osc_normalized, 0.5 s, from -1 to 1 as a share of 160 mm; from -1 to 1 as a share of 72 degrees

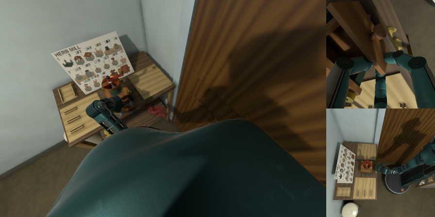R 499 31 860, 21 0 -98, -50 86 -11, 6, tips 0 -10 151, 13 7 151, -7 4 151. Base. Camera 83 -35 1502, 38 -25 -89, -55 -84 0

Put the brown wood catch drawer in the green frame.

[0.129, 0.005, -0.025, 0.000, 0.000, 0.000, 0.89, 0.000, 0.000, 0.000, 0.000, 0.000, -0.006, 0.000, 0.006, 0.000, 0.000, 0.000, 0.000]
